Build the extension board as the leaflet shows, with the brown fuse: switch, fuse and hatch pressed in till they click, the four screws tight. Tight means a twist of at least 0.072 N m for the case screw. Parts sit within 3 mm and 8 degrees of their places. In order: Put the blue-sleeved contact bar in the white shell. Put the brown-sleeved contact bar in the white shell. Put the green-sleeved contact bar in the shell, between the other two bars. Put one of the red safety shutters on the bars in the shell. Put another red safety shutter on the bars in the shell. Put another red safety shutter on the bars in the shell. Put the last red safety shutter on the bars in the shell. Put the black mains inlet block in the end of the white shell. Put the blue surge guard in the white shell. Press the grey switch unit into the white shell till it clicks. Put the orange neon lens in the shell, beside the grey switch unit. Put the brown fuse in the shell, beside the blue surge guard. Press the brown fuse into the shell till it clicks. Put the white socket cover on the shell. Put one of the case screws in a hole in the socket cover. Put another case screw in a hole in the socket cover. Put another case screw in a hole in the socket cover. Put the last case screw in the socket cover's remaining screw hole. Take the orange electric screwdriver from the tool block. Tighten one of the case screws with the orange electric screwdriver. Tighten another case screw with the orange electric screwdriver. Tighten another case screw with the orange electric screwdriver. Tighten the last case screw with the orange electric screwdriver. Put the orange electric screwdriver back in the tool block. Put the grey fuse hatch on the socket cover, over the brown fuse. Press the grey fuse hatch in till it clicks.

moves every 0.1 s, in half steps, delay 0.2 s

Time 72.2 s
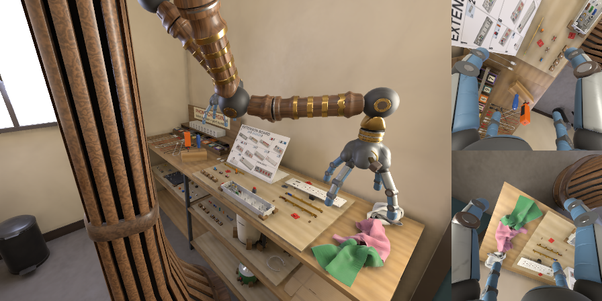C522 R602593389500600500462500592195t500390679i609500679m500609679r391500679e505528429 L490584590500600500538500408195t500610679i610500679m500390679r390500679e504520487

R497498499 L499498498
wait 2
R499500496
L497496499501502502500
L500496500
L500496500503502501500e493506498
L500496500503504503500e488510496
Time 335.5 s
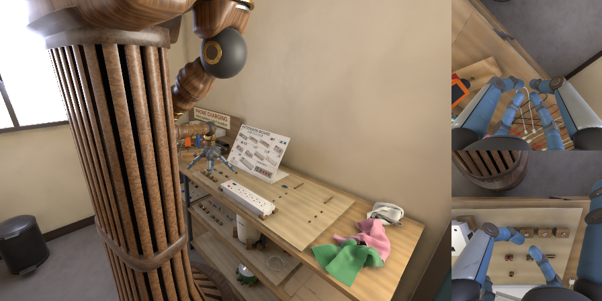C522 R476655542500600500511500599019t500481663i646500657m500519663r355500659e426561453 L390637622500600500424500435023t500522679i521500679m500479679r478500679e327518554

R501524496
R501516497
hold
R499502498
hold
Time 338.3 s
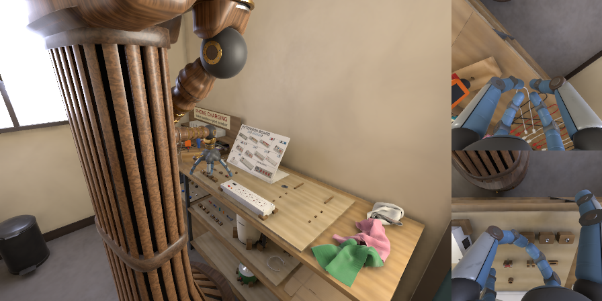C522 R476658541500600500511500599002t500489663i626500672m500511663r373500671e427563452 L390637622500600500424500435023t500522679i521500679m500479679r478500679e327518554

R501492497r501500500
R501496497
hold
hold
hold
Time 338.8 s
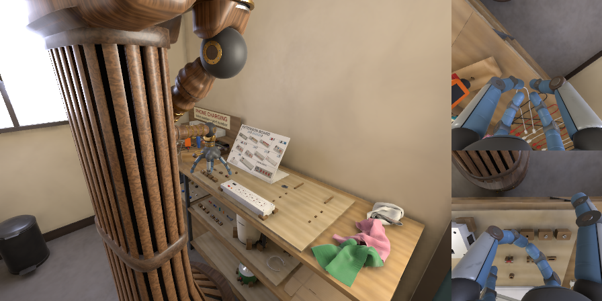C522 R476655541500600500511500599002t500489663i621500675m500511663r378500674e426562452 L390637622500600500424500435023t500522679i521500679m500479679r478500679e327518554

Re496486512
Re490474519
Re489470521
Re489470521
R502496493e491476516
R509482484e493494498
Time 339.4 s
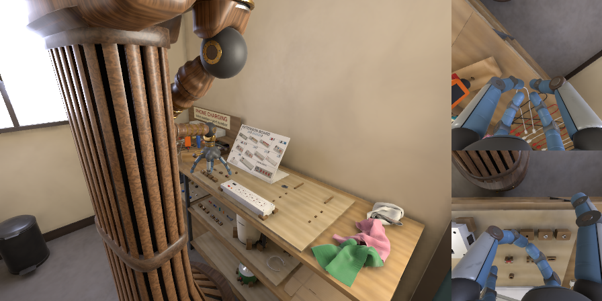C522 R476655541500600500511500599002t500489663i621500675m500511663r379500674e424557454 L390637622500600500424500435023t500522679i521500679m500479679r478500679e327518554

R521470469500498500500e493504486
R540468445500492500500
R555472422500488500500
R565480410500488500500
R566486408498488501500
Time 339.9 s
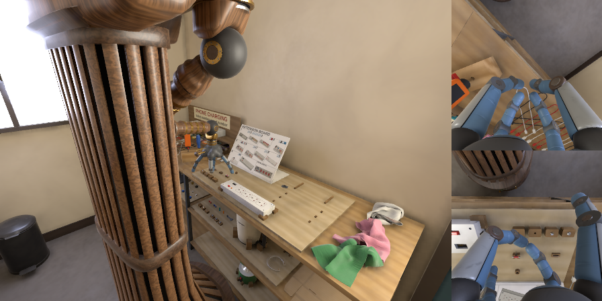C522 R479651537500600500509500600002t500489663i621500675m500511663r379500674e421556452 L390637622500600500424500435023t500522679i521500679m500479679r478500679e327518554

R565488410497488499500e506526470
R567490409497488499500e498504490
R564490408498488501500e490480514
R564492408498488501500e495484517
R566492408497486499500e505502509
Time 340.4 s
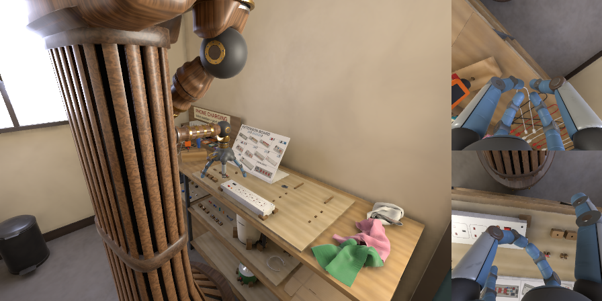C522 R498646511500600501496499600002t500489663i621500675m500511663r379500674e420561443 L390637622500600500424500435023t500522679i521500679m500479679r478500679e328518554

R566492408497486499500e516520496
R564494408498488501500e523534487
R566496408498488501500e531540485
R566496408499488498500e533540486
R565496410499488498500e537542484
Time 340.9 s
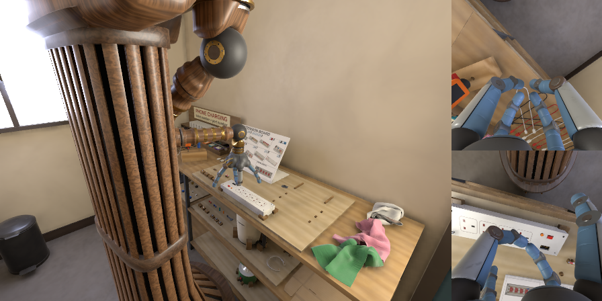C522 R516644486500600500483500599002t500489663i621500675m500511663r379500674e423564443 L390637622500600500424500435023t500522679i521500679m500479679r478500679e327518554

R565500410498488501500e543546484
R564504408498488501500e548546485
R563512411500488500500e550544484
R558520419500490500500e546540485
R540526445
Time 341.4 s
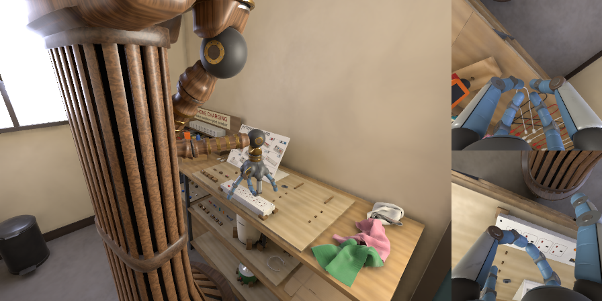C522 R534644462500600500472500596002t500489663i621500675m500511663r379500674e433576438 L390637622500600500424500435023t500522679i521500679m500479679r478500679e328518554

R519528472
R506520487
hold
hold
R501500497
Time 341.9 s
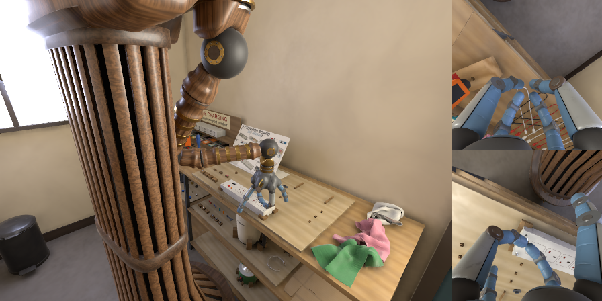C522 R544650450500600500467500594002t500489663i621500675m500511663r379500674e441583436 L390637622500600500424500435023t500522679i521500679m500479679r478500679e328518554

hold
hold
R501506497
R501512497500498500500
R501514496
R501512496
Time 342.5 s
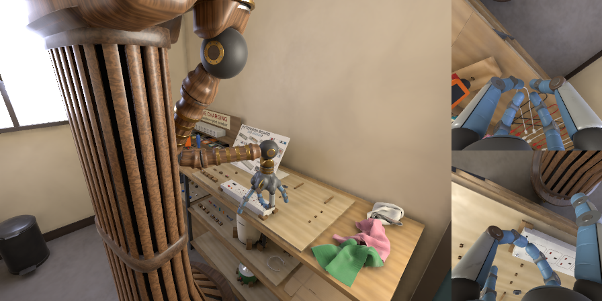C522 R544651450500600500467500594002t500489663i621500675m500511663r379500674e441583436 L390637622500600500424500435023t500522679i521500679m500479679r478500679e328518554

R501508497
R502506499
hold
R499504498
hold
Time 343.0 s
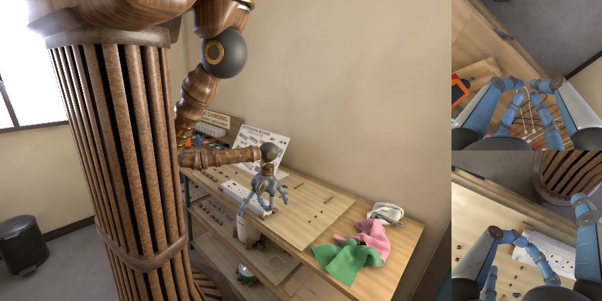C522 R544653450500600500467500594002t500489663i621500675m500511663r379500674e441583435 L390637622500600500424500435023t500522679i521500679m500479679r478500679e328518554

hold
R499502498e498496507
R499498498e498496507
R501496497e499496504
R501494497e499498503
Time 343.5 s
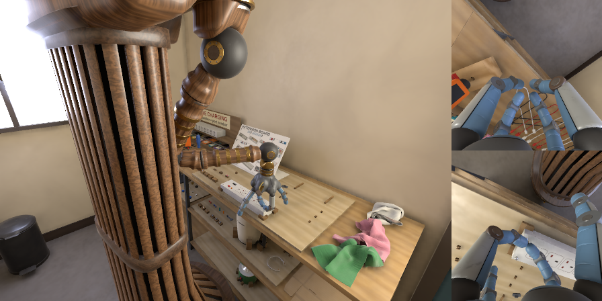C522 R544653450500600500467500594002t500489663i621500675m500511663r379500674e441583435 L390637622500600500424500435023t500522679i521500679m500479679r478500679e328518554

R499496498
R498498501
R498502501
R499504498
R501506497
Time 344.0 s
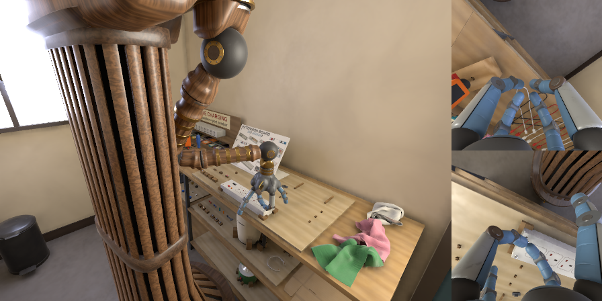C522 R544652450500600500467500594002t500489663i621500675m500511663r379500674e441583436 L390637622500600500424500435023t500522679i521500679m500479679r478500679e328518554

R501506497
hold
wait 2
R501500496
hold
R501500496
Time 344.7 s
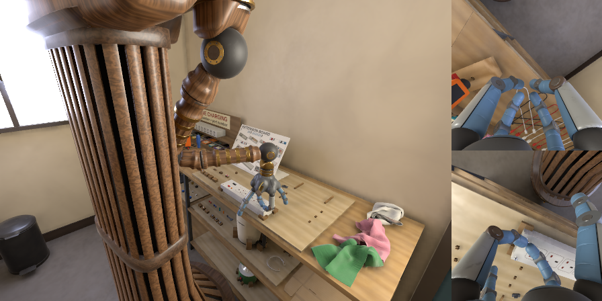C522 R544654450500600500467500594002t500489663i621500675m500511663r379500674e441583435 L390637622500600500424500435023t500522679i521500679m500479679r478500679e328518554

R499500496
R500500494
hold
R503500497
R504500499
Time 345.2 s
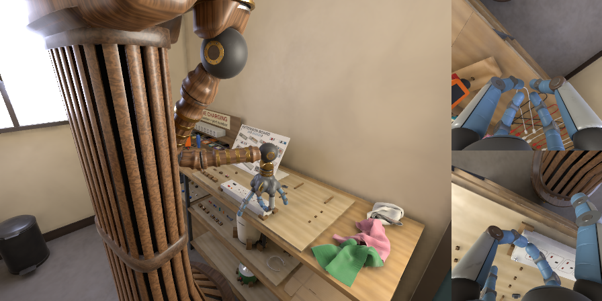C522 R544654449500600500467500594002t500489663i621500675m500511663r379500674e441583435 L390637622500600500424500435023t500522679i521500679m500479679r478500679e328518554

R503498501
R501498502
R497500499
hold
hold
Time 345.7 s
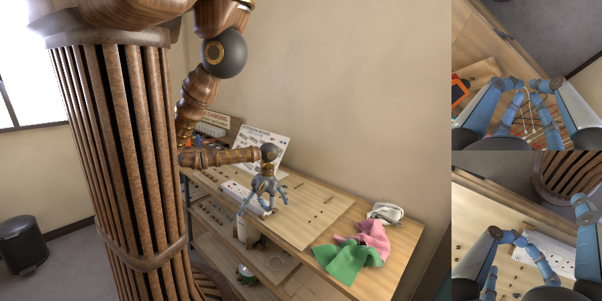C522 R544654450500600500467500594002t500489663i621500675m500511663r379500674e442583435 L390637622500600500424500435023t500522679i521500679m500479679r478500679e328518554

hold
R500500500490500497500
R499500503478500493500
R498500505473500491500e490494497
R498502505475500490500
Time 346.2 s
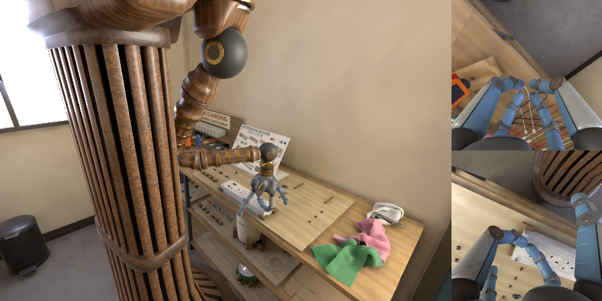C522 R544654450501600497467503594002t500489663i621500675m500511663r379500674e441583435 L390637622500600500424500435023t500522679i521500679m500479679r478500679e328518554

R498502505478500491500
R498502505478500493500
R499502503487500494500
hold
R499502498500500500500
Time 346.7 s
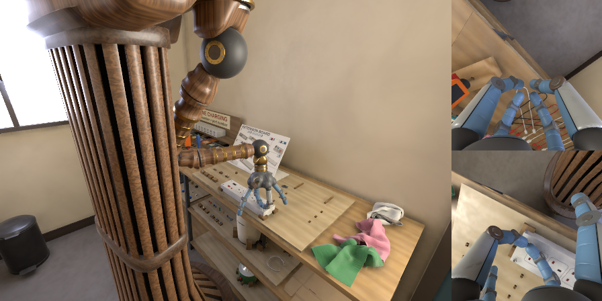C522 R543654451509596474468527591002t500489663i621500675m499511664r379500674e440583433 L390637622500600500424500435023t500522679i521500679m500479679r478500679e328518554

hold
R501502497
R501502497503500501500
R501502496508500504500
R502500493515500505500
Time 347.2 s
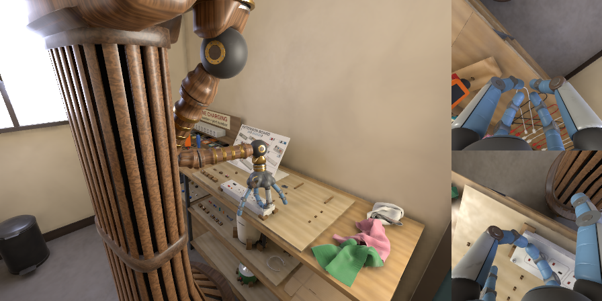C522 R543655451510596472468529590002t500489663i621500675m499511664r379500674e440583433 L390637622500600500424500435023t500522679i521500679m500479679r478500679e328518554

R503500490519500506500
R503500490522500507500e500496511
R503500490522500507500
R503500490520500508500
R503502490517500506500
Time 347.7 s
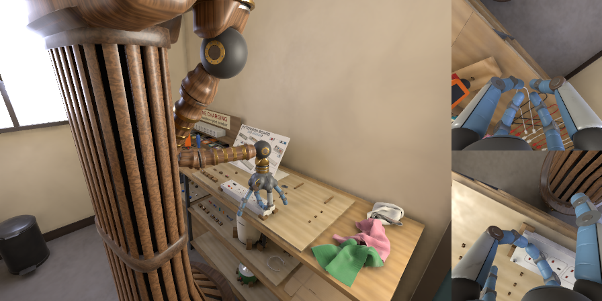C522 R544655451506598483467518593002t500490663i621500675m500511664r379500674e440582434 L390637622500600500424500435023t500522679i521500679m500479679r478500679e328518554

R503502490515500505500
hold
R502502495503500501500
hold
hold
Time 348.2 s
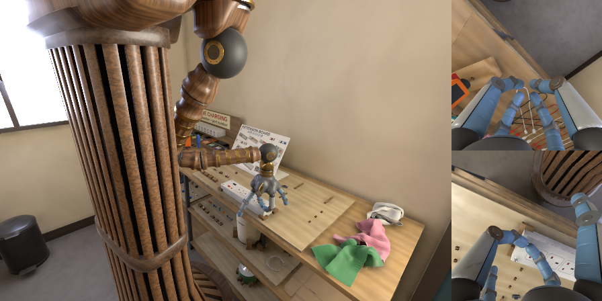C522 R544655450500600500466501594002t500489663i621500675m500511663r379500674e441583435 L390637622500600500424500435023t500522679i521500679m500479679r478500679e328518554

R499500496
R501496496
R501496496504500501500
R502496495508500504500
R502498493510500503500
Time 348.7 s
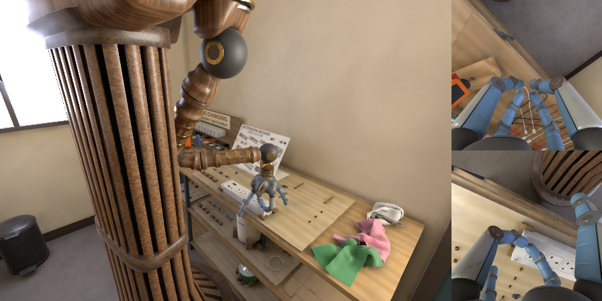C522 R544654449500600500467500594002t500489663i621500675m500511663r379500674e441583435 L390637622500600500424500435023t500522679i521500679m500479679r478500679e328518554

R502500493510500503500e503498509
R502502493508500504500
R502502493508502504500
hold
hold
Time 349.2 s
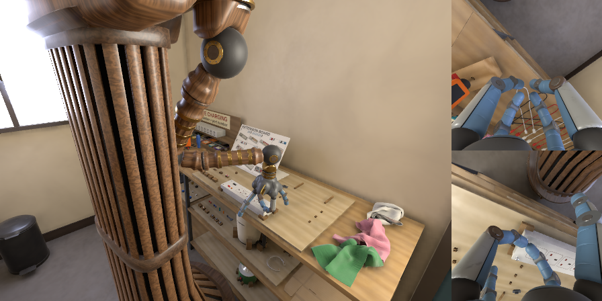C522 R544654449497600508467492594002t500489663i621500675m500510663r379500674e443583436 L390637622500600500424500435023t500522679i521500679m500479679r478500679e328518554

hold
R501502497
R501504497
hold
R499502498497500499500
